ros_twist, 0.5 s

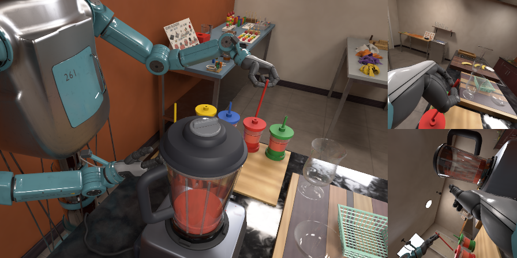R 382 -105 209, 46 73 51, 82 -57 8, 0, tips 65 95 80, 23 80 105, 5 84 111. L 677 169 280, 22 -80 -55, -97 -25 -2, 0, tips 18 -36 107, 19 -55 108, 7 -44 67. Base. Camera 562 -671 651, -12 82 -56, 98 17 5

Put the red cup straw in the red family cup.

right_twist: {linear: {x: 0.000, y: 0.000, z: 0.000}, angular: {x: 0.00, y: 0.00, z: 0.00}}
right_gripper: {position: 0.000}
right_thumb: {thumb_x: 0.000, thumb_y: 0.000, thumb_z: 0.000}
right_index: {index_x: 0.000, index_y: 0.000, index_z: 0.000}
right_middle: {middle_x: 0.000, middle_y: 0.000, middle_z: 0.000}
left_twist: {linear: {x: 0.001, y: -0.013, z: -0.023}, angular: {x: 0.02, y: 0.00, z: 0.00}}
left_gripper: {position: 0.000}
left_thumb: {thumb_x: 0.000, thumb_y: 0.000, thumb_z: 0.000}
left_index: {index_x: 0.000, index_y: 0.000, index_z: 0.000}
left_middle: {middle_x: 0.000, middle_y: 0.000, middle_z: 0.000}
cmd_vel: {linear: {x: 0.000, y: 0.000}, angular: {z: 0.000}}
